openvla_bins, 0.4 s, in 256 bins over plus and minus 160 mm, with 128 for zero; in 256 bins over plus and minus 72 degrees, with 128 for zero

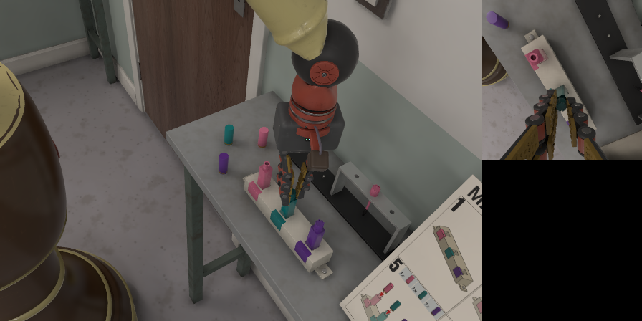R 88 48 787, -6 65 76, 99 -3 10, 13. Base. Camera 729, 7 -65 -76

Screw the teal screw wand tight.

127 128 128 123 179 188 14 128 128 128
